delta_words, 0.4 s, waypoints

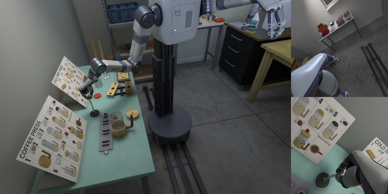R -401 628 809, 0 100 -1, -98 0 -19, 0, tips 11 39 123, 16 54 124, 7 45 63, -10 43 56, -22 42 51. L 401 232 638, 0 100 0, -43 0 90, 96, tips 15 12 123, 21 -106 124, 4 -106 125, -13 -107 122, -28 -104 102. Base. Camera 776, -5 63 78, 100 8 0

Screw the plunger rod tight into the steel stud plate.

R left 1 down 5 away 1 cw 54t511515495i502489495m500500500r500500500l500500500 L left 1 near 1 B500500500
